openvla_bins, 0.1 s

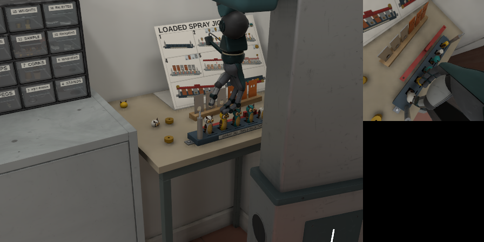R 110 -46 1176, -53 84 11, 74 40 55, 35, tips 15 21 125, 24 72 125, 7 72 125. Base. Camera 551, -2 -91 -42

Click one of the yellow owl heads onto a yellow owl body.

128 128 128 128 128 128 103 128 128 128 128 128 128 128 128 128 128 128 128
